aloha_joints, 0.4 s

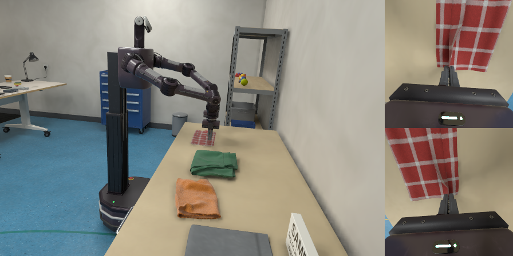R joints 66 19 -70 42 -80 -24 17, 603 -199 849, 0 0 -100, 100 -1 0, 2. L joints 81 9 -111 53 -64 3 47, 593 83 848, 6 -1 -100, -100 1 -6, 2. Torso joints 796. Base. Camera 668 -1842 1417, -11 95 -29, 99 13 6
[1.416, 0.158, -1.931, 0.932, -1.118, 0.055, 0.814, 0.02, 1.148, 0.340, -1.216, 0.733, -1.390, -0.413, 0.294, 0.02, 0.796, 0.000, 0.000, 0.000]

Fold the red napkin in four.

[1.418, 0.159, -1.930, 0.935, -1.119, 0.055, 0.815, 0.03, 1.038, 0.302, -0.878, 0.697, -1.442, -0.702, 0.174, 0.03, 0.795, 0.000, 0.000, 0.000]
